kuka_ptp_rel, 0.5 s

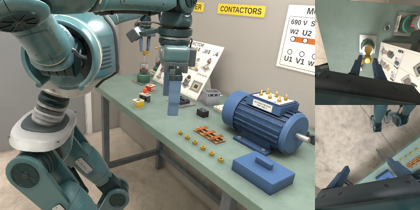R joints -2 115 22 129 -59 89 -136, 301 -311 1066, 0 0 -100, 0 100 0, 110. L joints 75 98 -63 64 87 -102 -103, 259 717 1001, 0 -1 -100, 94 35 0, 31. Torso joints 358. Base. Camera 232 -865 1264, 7 93 -36, 100 -6 5

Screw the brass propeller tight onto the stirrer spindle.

L: PTP_REL {A1 -1.95, A2 0.10, A3 1.40, A4 -0.08, A5 0.59, A6 0.31, A7 63.39}
